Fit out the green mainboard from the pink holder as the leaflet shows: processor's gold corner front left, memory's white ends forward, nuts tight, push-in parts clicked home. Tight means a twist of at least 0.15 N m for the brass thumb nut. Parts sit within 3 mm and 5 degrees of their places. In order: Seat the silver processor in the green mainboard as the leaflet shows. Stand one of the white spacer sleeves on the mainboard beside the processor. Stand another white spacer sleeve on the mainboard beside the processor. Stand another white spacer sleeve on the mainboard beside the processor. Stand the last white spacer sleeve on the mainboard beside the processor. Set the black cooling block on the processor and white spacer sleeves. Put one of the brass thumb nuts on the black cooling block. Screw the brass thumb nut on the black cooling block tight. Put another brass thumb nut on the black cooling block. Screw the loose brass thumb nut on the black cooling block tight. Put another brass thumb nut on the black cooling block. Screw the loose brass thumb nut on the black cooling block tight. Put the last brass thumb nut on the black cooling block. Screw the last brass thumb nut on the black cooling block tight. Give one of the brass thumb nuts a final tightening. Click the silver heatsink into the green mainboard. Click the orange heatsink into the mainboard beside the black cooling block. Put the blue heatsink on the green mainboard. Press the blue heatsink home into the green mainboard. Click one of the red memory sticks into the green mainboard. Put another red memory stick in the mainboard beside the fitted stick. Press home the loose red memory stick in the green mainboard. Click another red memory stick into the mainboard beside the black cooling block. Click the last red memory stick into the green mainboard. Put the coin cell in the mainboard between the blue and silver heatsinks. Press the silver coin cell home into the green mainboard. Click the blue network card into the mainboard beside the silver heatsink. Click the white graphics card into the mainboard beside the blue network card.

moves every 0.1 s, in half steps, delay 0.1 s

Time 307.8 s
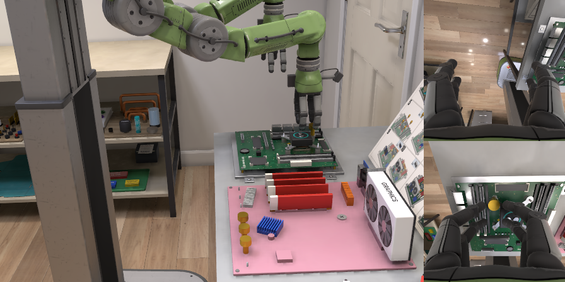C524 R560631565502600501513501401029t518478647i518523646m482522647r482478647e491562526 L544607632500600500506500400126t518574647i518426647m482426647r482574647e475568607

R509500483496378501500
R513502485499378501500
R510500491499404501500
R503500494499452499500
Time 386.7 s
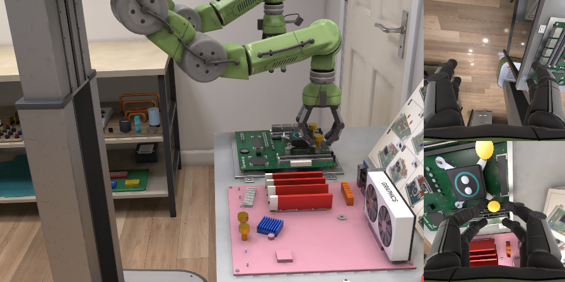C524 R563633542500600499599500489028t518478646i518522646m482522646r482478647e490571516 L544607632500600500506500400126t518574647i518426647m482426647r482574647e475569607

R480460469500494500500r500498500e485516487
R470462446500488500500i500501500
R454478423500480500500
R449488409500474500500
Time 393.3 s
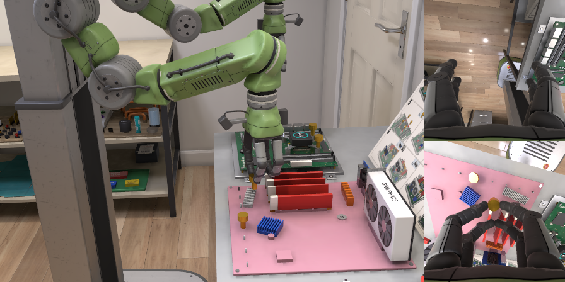C524 R522626485500600497467503594017t519483646i518516647m482507644r482494643e448578500 L544607632500600500506500400126t518574647i518426647m482426647r482574647e475569607

R507496564500424500500t500508497i501488495m500497499r500502499
R504496561500422500500t500507497i501490496m500499499r500501499
R505498558500422500500t500507498i501490497m500499500r500501500
R502498555500422500500i502491497r500501500
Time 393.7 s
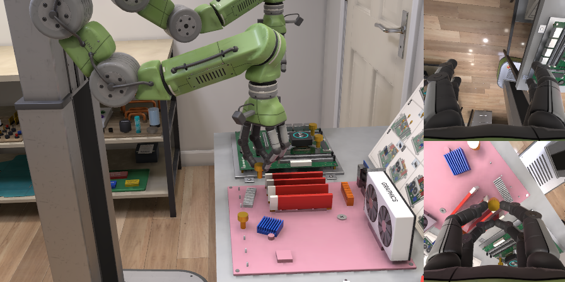C524 R524625498502600497422503562017t519483646i518516647m482507644r482494643e447577500 L544607632500600500506500400126t518574647i518426647m482426647r482574647e475569607

R501498554500424500500t500508497i502489496m500498499r500502499
R502496552500424500500t500507497i502490496r500502499
R501498551500422500500t500506498i502491497m500500499r500500499
R501498548500422500500t500505498i502492497m500501500r500499500
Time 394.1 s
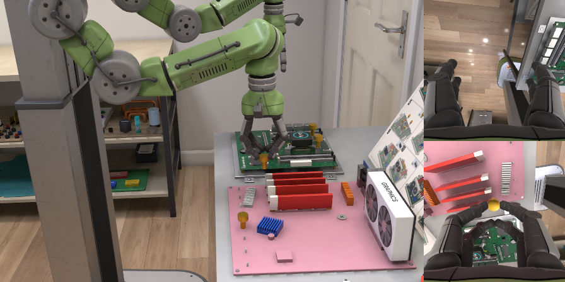C524 R525625509503600497401503512017t519483646i518516647m482507644r482493643e448576501 L544607632500600500506500400126t518574647i518426647m482426647r482574647e475569607

R501498545500422500500t500506498i502491497m500499500r500501500
R502496544500422500500t500508497i502489496m500497499r500503499
R502496544500422500500i502488495m500496498r500504498
R502496541500424500500i502488496m500497499r500503499
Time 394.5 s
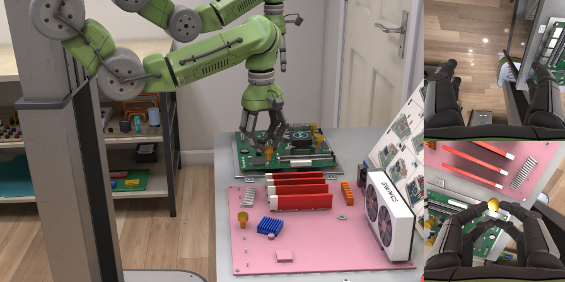C524 R526625519503600498410502457017t519483646i518516647m482507644r482493643e450574501 L544607632500600500506500400126t518574647i518426647m482426647r482574647e475569607

R504498540499424501500i502489496
R507498540499424501500i502489496
R507496540500422500500i502489496
R510496540500422500500i502489496r500502499
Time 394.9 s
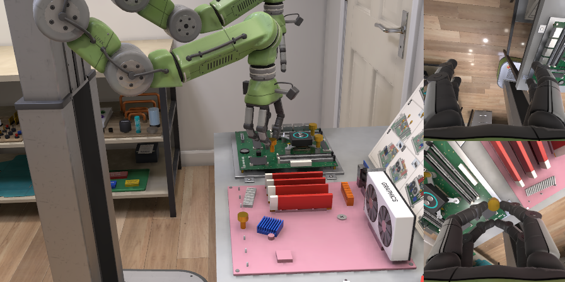C524 R527625528503600499446501416017t519483646i518516647m482507644r482494643e453572503 L544607632500600500506500400126t518574647i518426647m482426647r482574647e475569607

R511496539500422500500i502490496m500498499
R512498540499422501500t500507497i502490496r500501499
R517496542499424499500i503490496m500499499
R518496543499424499500i503490496
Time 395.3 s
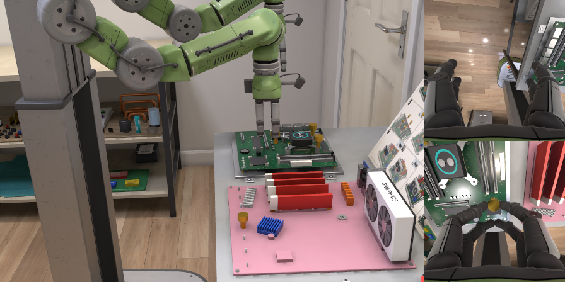C524 R530624536502600499500499400017t519483646i518516647m482507643r482493643e458570505 L544607632500600500506500400126t518574647i518426647m482426647r482574647e475569607

R519496545500422500500t500509497i503488496m500496499r500504499
R522496550499422501500t499511496i503485494m500494497r500506497
R525496553499424501500i503484494m500493497r500507497
R527494559499422499500i503485494
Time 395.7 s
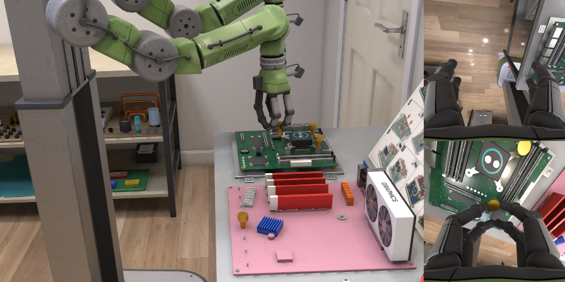C524 R535624547502600499553498415017t518483646i518516646m482506643r482494643e464567510 L544607632500600500506500400126t518574647i518426647m482426647r482574647e475569607

R529496561500424500500t500510496i503485494m500495498r500505498
R524504556500434500500i503486494
R521514546500450500500t501509497i503486495e533476530 Le501502501
R512520527501472499500i503486495m500496499r500504499
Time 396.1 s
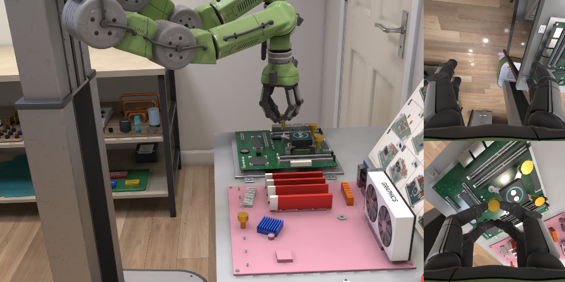C524 R541625559502600499587498451017t518483646i518516646m482506643r482494643e473564517 L544607632500600500506500400126t518574647i518426647m482426647r482574647e475569607

R502520509501490499500t500509497i503487495
R497514497i503487495
Rt500508497i503488496m500497499r500503499
Ri503489496m500498499r500502499
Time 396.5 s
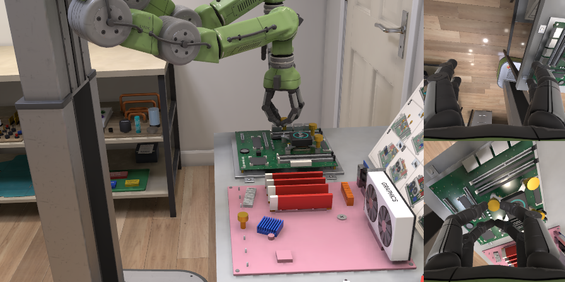C524 R542628561502600499591498459017t518483646i518516646m482507644r482494644e476562520 L544607632500600500506500400126t518574647i518426647m482426647r482574647e475570607

R499500499t500507497i503490496m500499499r500501499
R499500499t500506498i503491497
Ri503491497m500500499r500501500
Rt500508497i503489496m500498499r500502499
Rt500509497i503488496m500496499r500503499
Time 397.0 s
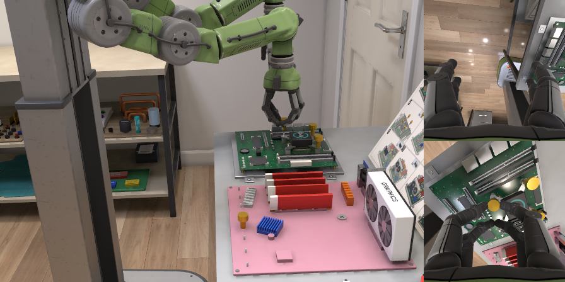C524 R542628561502600499591498459017t518483646i518516647m482508643r482493644e476562520 L544607632500600500506500400126t518574647i518426647m482426647r482574647e475570607

Ri503488496
Ri503488496
Rt500508497i503488496m500497499
R499500499t500507497i503489496m500499499r500501499
R497508497501500501500t500506498i503490497r500501500
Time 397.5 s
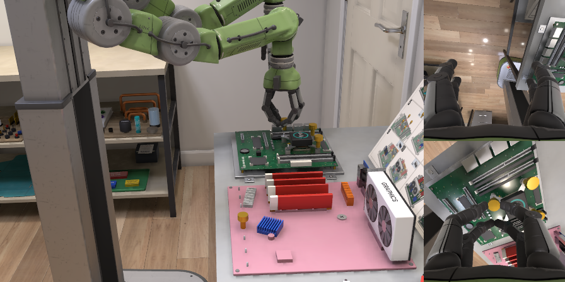C524 R542628561502600499591498459017t518483646i518516647m482507644r482493644e476562520 L544607632500600500506500400126t518574647i518426647m482426647r482574647e475570607

R497514497501500504500i503491497m500500499
R499518496i503490496m500499499
R499516499i503489496r500502499
R497512497i503490496
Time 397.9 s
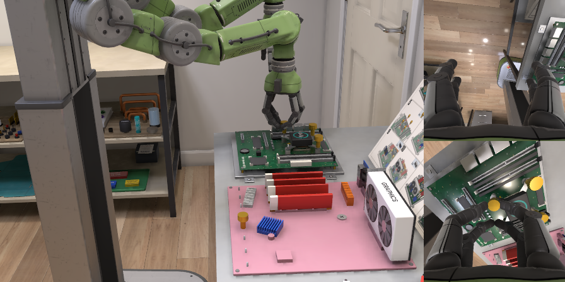C524 R542631561500600500591500459017t518483646i518516647m482507643r482493644e477563520 L544607632500600500506500400126t518574647i518426647m482426647r482574647e475570607

Rt500507497i503490496
Ri503490496
Rt500508497i503489496m500497499r500502499
R499500499501504499500t500510497i503487496m500495499r500504498
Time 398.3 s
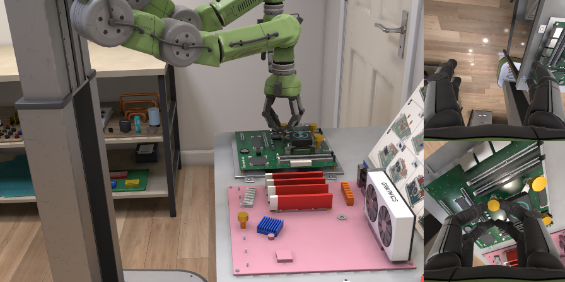C524 R542632561500600500591500459017t518483646i518516646m482507643r482494644e477563520 L544607632500600500506500400126t518574647i518426647m482426647r482574647e475570607

R494498500501524499500t500510496i503486495m500494498r500505497
R491498502501550499500i503487495
R488500508501580499500i503488495m500496498r500504498
R488500511503604500500t500509497i504488496m500497499r500503499
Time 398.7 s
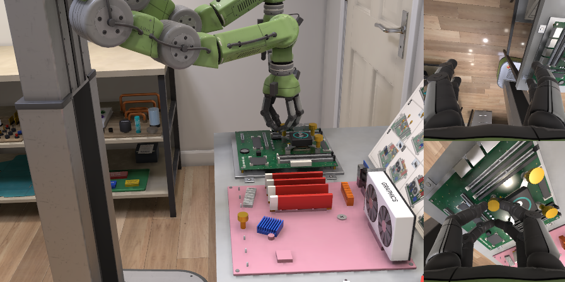C524 R541632561501600501578500438017t518483646i518515646m482506643r482494643e476564520 L544607632500600500506500400126t518574647i518426647m482426647r482574647e475570607

R488498514503616500500i504488496
R492498515504620499500i504488496r500504499
R496498517504620499500i504488496
R499498517504620499500i504489496m500498499r500503499
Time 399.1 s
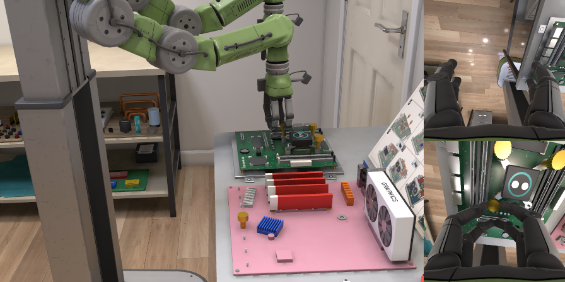C524 R539632565502600501508501400017t518483646i518516647m482506644r482494644e474567520 L544607632500600500506500400126t518574647i518426647m482426647r482574647e475570607

R505498517503620500500t500508497i504490496r500502499
R508498514503620500500t500507497i504491496m500499499r500501499
R511498512504620499500t500507498i504491497
R514498509503618497500i504491497m500499500
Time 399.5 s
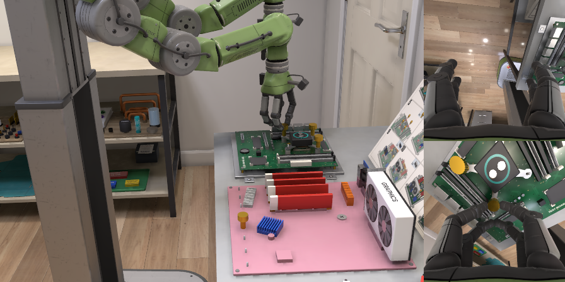C524 R541632568503600501430503428017t518483646i518516646m482507643r482493644e476569522 L544607632500600500506500400126t518574647i518426647m482426647r482574647e475570607

R515498505503620497500t500509497i503489496m500497499r500503499
R517498501504620499500i503488496
R519498497504620499500t501508497i503489496m500498499
R516498494503618500500t501507497i503490496m500499499r500501499
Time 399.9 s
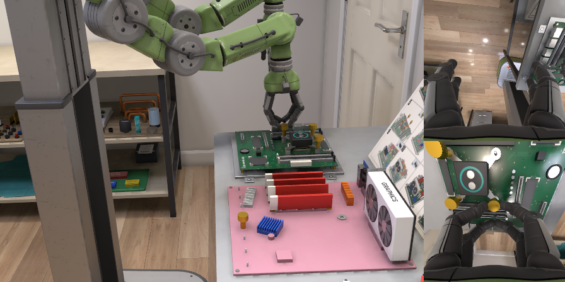C524 R544632570505600500400505506017t517483646i518516646m482507644r482493644e478570524 L544607632500600500506500400126t518574647i518426647m482426647r482574647e475570607

R515498489503620500500t501506498i503491497m500501500
R513498485504620499500i503492497r500499500
R509498483503620497500i503490497m500499500r500501500
R507498480501618499500t500507497i503489496m500497499r500502499
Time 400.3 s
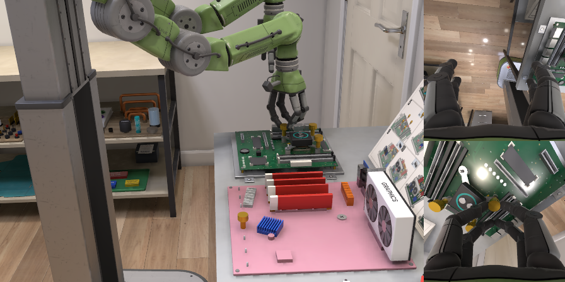C524 R548632568504600498439504579018t518483646i518517646m482508644r482493643e481570525 L544607632500600500506500400126t518574647i518426647m482426647r482574647e475570607

R502498479503620500500i503488496r500503499
R500498479503620500500i503489496r500502499
R495498480503618500500i503489496
R491498481503618500500i503488496r500502499
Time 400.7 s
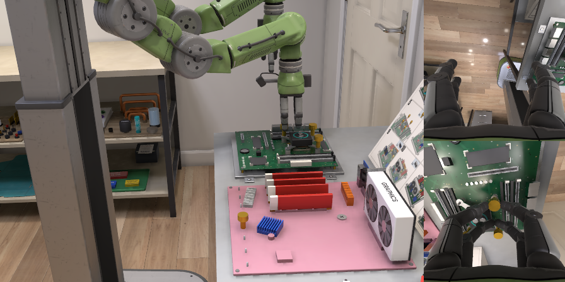C524 R549632564502600497519502598017t518484646i518517646m482507643r482493643e482571524 L544607632500600500506500400126t518574647i518426647m482426647r482574647e475570607

R487498482504620499500i503488496r500503499
R484498485504618499500t500507497i503487496m500497499
R482498489503620500500i503487496
R482500492503612500500i503487496
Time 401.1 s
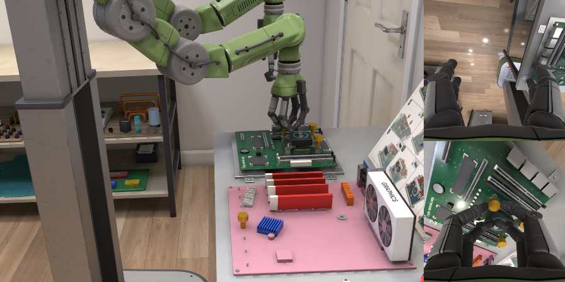C524 R546632561501600499586500551017t518484646i518517647m482507643r482494643e480574522 L544607632500600500506500400126t518574647i518426647m482426647r482574647e475570607

R487498495501572499500i503488496
R492498497500528500500i503488496
Ri503488496
Ri503488496m500498499
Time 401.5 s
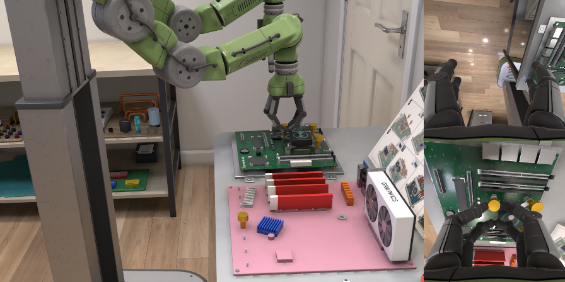C524 R544632561501600499600499510017t518484646i518517647m482507643r482494643e478575521 L544607632500600500506500400126t518574647i518426647m482426647r482574647e475570607

Rt500505498i502491497r500502499
Rt500502499i501497499m500499500r500501500
Rt500499500i500501500m500501500r500499500
Rt500499500i500501500
R499500499t500498500i500501500m500502500r500498500
Rt500497500i500502500m500503500r500497500
Rt500495500i500505500m500508501r500492501
